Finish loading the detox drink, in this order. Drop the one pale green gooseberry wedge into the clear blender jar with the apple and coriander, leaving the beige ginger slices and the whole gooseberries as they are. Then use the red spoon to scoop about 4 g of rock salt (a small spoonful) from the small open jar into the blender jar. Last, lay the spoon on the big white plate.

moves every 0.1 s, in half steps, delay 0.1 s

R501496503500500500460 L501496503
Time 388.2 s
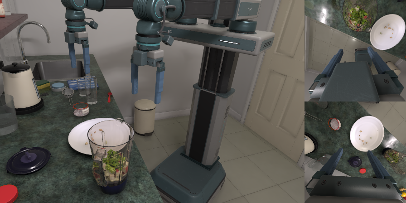C526 R432569450501600501576500435080e448506470 L495569395500600500424500565080e513506415

R505496498500498500460 L509496503
R513496494500492500460 L525496507500496500500
R523496485500484500500 L547496513500494500500
R533496478500478500460 L565496519500492500500
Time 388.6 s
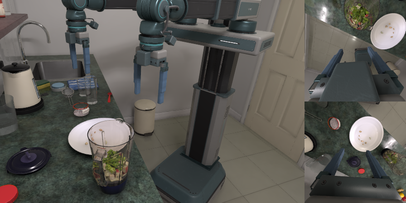C526 R434569449501600501580500440056e450506468 L500569396500600500423500564080e517506416

R540496472499474502473 L583496524500488500500
R546496468499470502500 L597496525500486500500
R548496466498466499500 L603496527500486500500
R549496465498466499500 L603496527500486500500
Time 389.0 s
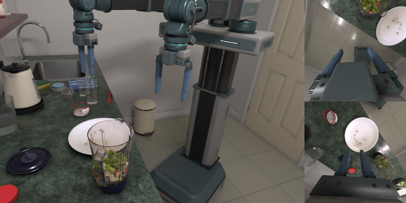C526 R444569442500600500591500459029e458506462 L520569401500600500417500556080e536506422

R547496464500466500500 L602496528500486500500
R547496464500466500500 L602496528500486500500
R543496469500470500500 L602496528500486500500
R537496475499474502500 L601496526498486499500
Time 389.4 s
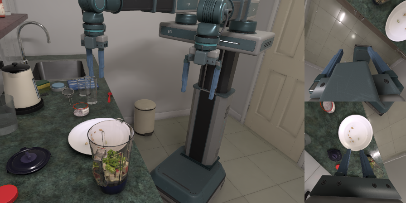C526 R453569434500600500598500482029e467506455 L542569407500600500412500547080e556506429

R525496484500482500500 L601496526499486497500
R516496491498490499500 L602496528501486498500
R508496496498494499500 L602496528500486500500
R504496501500498500500 L601496528500484500500
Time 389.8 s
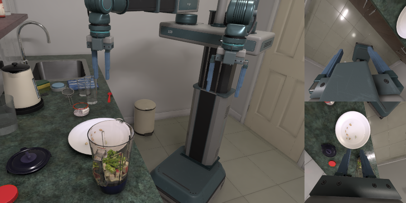C526 R457569431500600500600500492029e470506453 L564569412500600500407500537080e575506436

L590496526501486498500
L577496522501490498500
L556496516500492500500
L533496510
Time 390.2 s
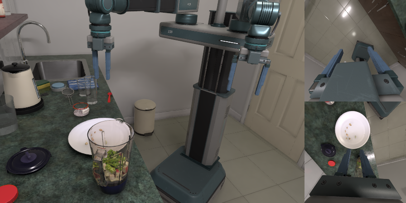C526 R457569431500600500600500492029e470506453 L581569416500600500404500529080e589506441

L513496505
hold
L501496503
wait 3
L501498503
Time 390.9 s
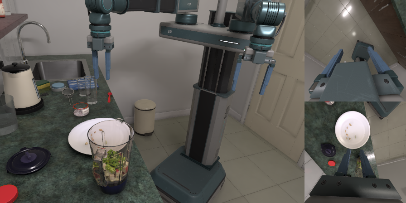C526 R457569431500600500600500492029e470506453 L583569417500600500404500529080e590506441

R501502503 L501502503
R501510503e500514500 L501510503e497514501
R501520503e500524500 L499520502e497524501
R499528502e498532499 L499530502e497532501
R499538502e498540499 L501538503e497540501
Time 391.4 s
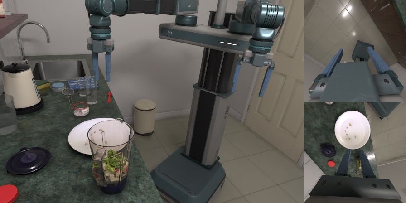C526 R457573431500600500600500492029e470511453 L582573417500600500404500529080e590511441

R501544503e500544500 L501546503e499544502
R501552503e500544500 L501552503e497544501
R501552503e500544500 L501554503e497544501
R501554503e500544500 L501554503e497544501
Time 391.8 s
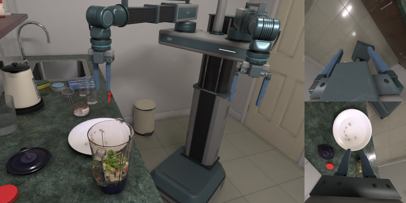C526 R457582431500600500600500492029e470521453 L583582417500600500404500529080e590521441

R501554503e500544500 L501554503e497544501
R499554502e498544499 L501554503e497544501
R499552502e498544499 L501554503e497544501
R501552503e500544500 L499552502e498544499
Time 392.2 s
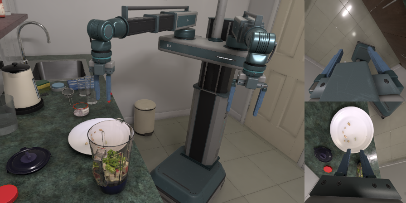C526 R457592431500600500600500492029e470531453 L583592417500600500404500529080e590531441

R501556503e500544500 L499556502e498544499
R501556503e500544500 L501556503e497544501
R499556502e500544500 L501556503e497544501
R501556503e500544500 L501556503e497544501
